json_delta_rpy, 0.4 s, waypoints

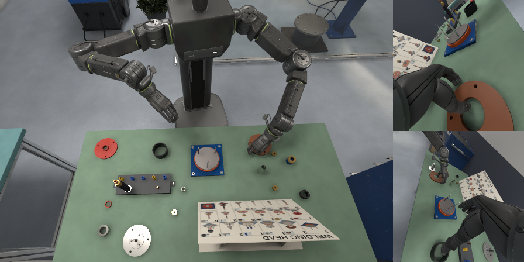R 426 -220 263, 0 0 -100, 71 71 0, 81, tips 13 -10 103, 18 89 104, 3 90 105, -11 90 102, -24 88 86. L 568 167 16, 0 0 -100, -42 91 0, 48, tips 13 -9 104, 20 -70 105, 5 -70 105, -8 -34 55, -18 -33 50. Base. Camera 885 -172 936, -46 7 -89, 20 98 -2

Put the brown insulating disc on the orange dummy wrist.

{"right": {"position": {"x": -0.3, "y": 0.0, "z": 0.1}, "thumb": {"thumb_x": -0.1, "thumb_y": 0.1, "thumb_z": 0.0}, "index": {"index_x": 0.1, "index_y": -0.1, "index_z": 0.0}, "middle": {"middle_x": 0.0, "middle_y": -0.1, "middle_z": 0.0}, "ring": {"ring_x": 0.0, "ring_y": -0.1, "ring_z": 0.0}, "little": {"little_x": 0.0, "little_y": -0.1, "little_z": 0.1}}, "left": {"position": {"x": 0.0, "y": 0.0, "z": -5.2}, "rotation": {"roll": 0.0, "pitch": -0.1, "yaw": 0.1}, "grip": 0.48, "thumb": {"thumb_x": 0.0, "thumb_y": -6.0, "thumb_z": 0.0}, "index": {"index_x": 0.0, "index_y": 5.0, "index_z": 0.0}, "middle": {"middle_x": 0.0, "middle_y": 5.2, "middle_z": -0.2}, "ring": {"ring_x": -0.1, "ring_y": 0.0, "ring_z": -0.8}, "little": {"little_x": 0.4, "little_y": -0.2, "little_z": 0.1}}}
